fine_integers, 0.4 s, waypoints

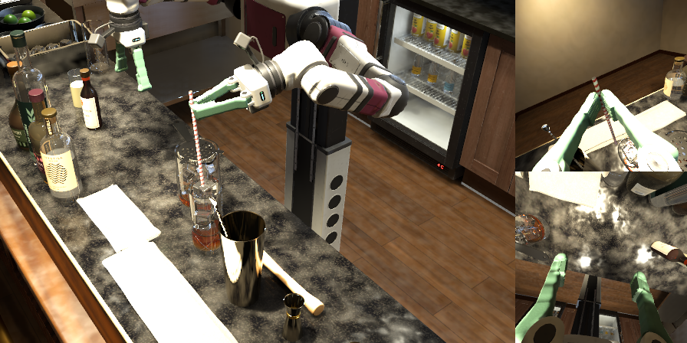R 518 54 238, 0 0 -100, 0 -100 0, 100. L 560 418 343, 95 -21 -22, -23 -97 -6, 3. Camera 1030 1240 904, -47 -65 -59, -81 59 0
51803,5373,23819,-31415,-14,8,10000,56044,41812,34326,23572,-3300,19027,296

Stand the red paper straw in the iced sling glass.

51800,5374,23816,-31418,-16,6,10000,56223,41303,23176,22933,-2316,19134,0
